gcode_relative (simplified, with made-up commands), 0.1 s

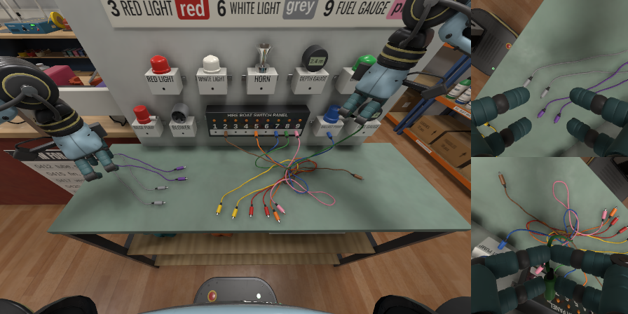R 463 -295 265, 2 3 -100, -64 77 1, 0, tips 19 -5 108, 19 7 109, -19 11 108, -19 -11 108. L 384 335 174, 0 -1 -100, 76 65 -1, 36, tips 19 26 110, 19 -26 110, -19 -26 111, -19 26 110. Base. Head 0 48. Camera 131 0 503, 67 0 -74, 0 -100 0

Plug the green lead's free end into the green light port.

T1 G91 G1 X7.4 Y-16.2 Z4.9 A0.0 B0.1 C-6.9 S0.0
T2 G91 G1 X0.0 Y0.0 Z0.0 A0.0 B0.0 C0.0 S36.0
